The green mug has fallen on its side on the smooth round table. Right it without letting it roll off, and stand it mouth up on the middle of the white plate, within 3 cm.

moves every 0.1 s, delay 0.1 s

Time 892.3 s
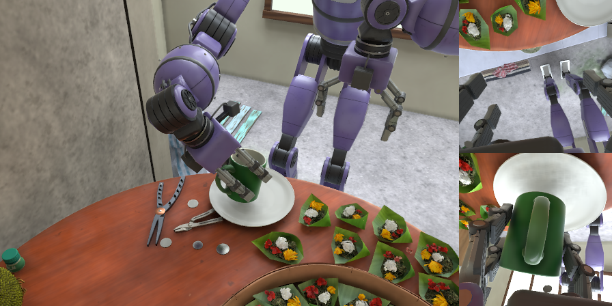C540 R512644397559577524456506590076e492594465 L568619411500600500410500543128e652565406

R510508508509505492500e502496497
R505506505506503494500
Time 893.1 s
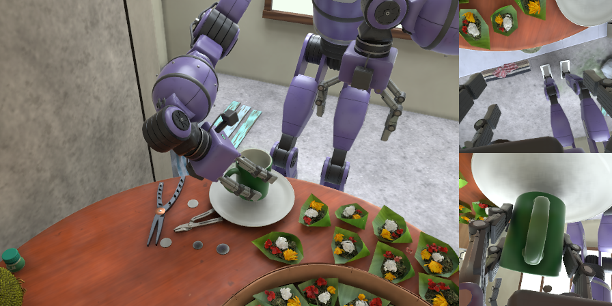C540 R515647399567569527462500593076e493593464 L568620411500600500410500543128e652565406

R499514500
R499514500
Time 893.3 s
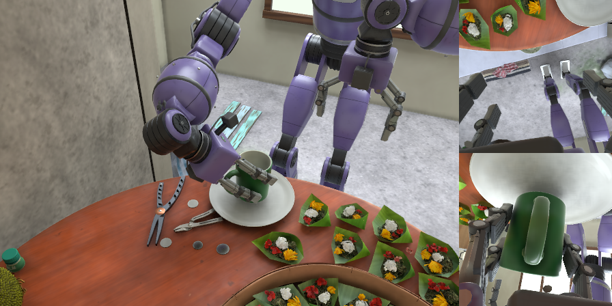C540 R515650400568568528462499592076e494592462 L568619411500600500410500543128e652565406

R500510499500500500533
R500505500
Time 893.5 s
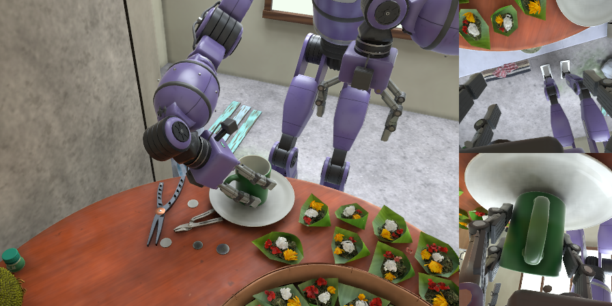C540 R515652399568568528462500592076e496591461 L568620411500600500410500543128e652565406

hold
R500501501500500501500
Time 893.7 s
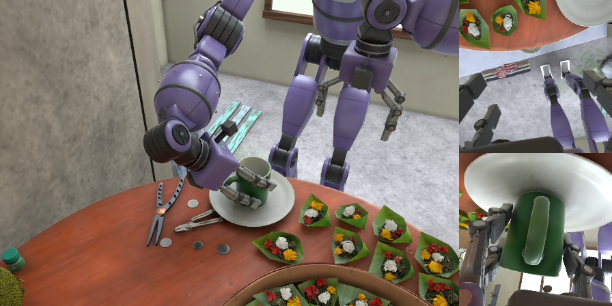C540 R515652399568568528462500592076e496591461 L568619411500600500410500543128e652565406

hold
hold
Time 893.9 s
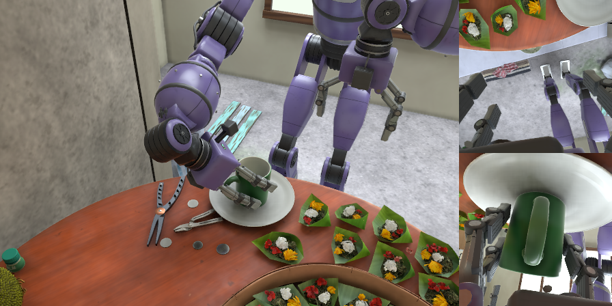C540 R515653400567569528462499592096e495592461 L568620411500600500410500543128e652565406

hold
hold
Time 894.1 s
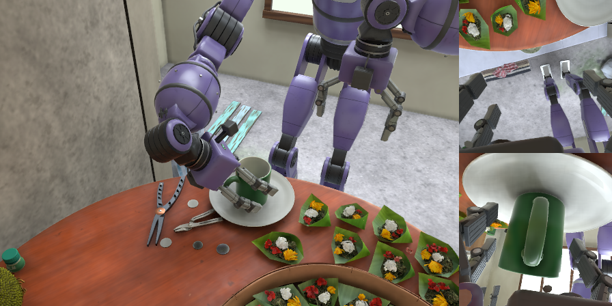C540 R515653400567569528462499592109e495592461 L568619411500600500410500543128e652565406

R499498499
R495490497499500502500
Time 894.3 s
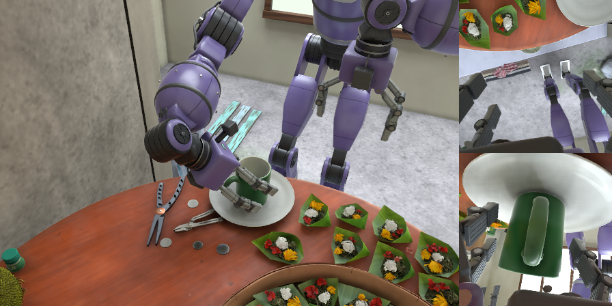C540 R515652399567569528462499592109e495591461 L568620411500600500410500543128e652565406

R489480495497500506506
R483471494496500510500
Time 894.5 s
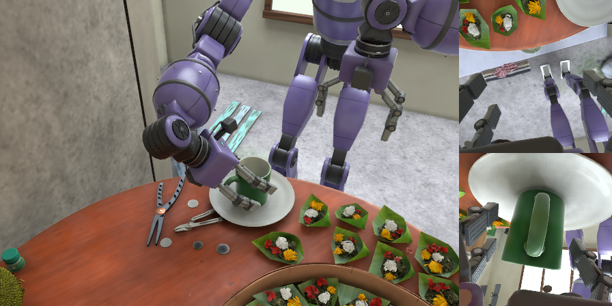C540 R513648398564572527462500592109e493592463 L568620410500600500410500543128e652565406

R480464492495500513514e476490509
R479461491494500514500e470479507
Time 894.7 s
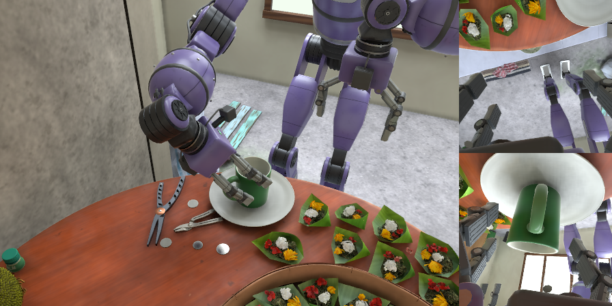C540 R508640396556579524462499593113e488590465 L568619411500600500410500543128e652565406

R480462492494500513515e471473505
R484469493496500510500e478473502
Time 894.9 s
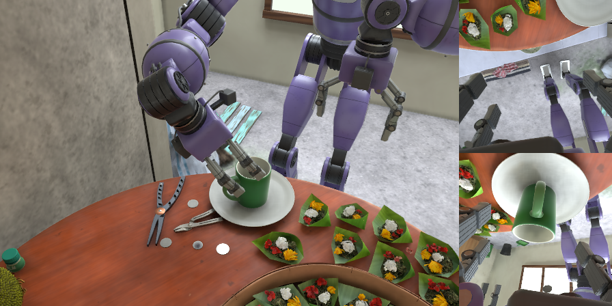C540 R504632395547586520462500593128e481584466 L568619411500600500410500543128e652565406

R488478495497500507500e484479501
R493489498e492489501
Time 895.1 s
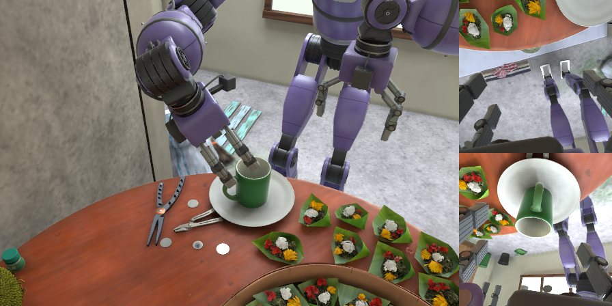C540 R501627394542589518462499593128e478579466 L568620411500600501410500543128e652565406

R498496499
R500500499500500500500
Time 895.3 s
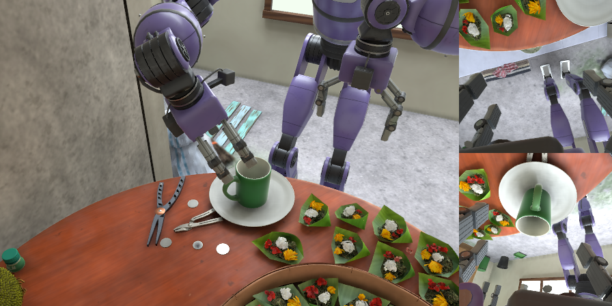C540 R500626393542589518462500593128e477578467 L568619411500600500410500543128e652565406

hold
hold
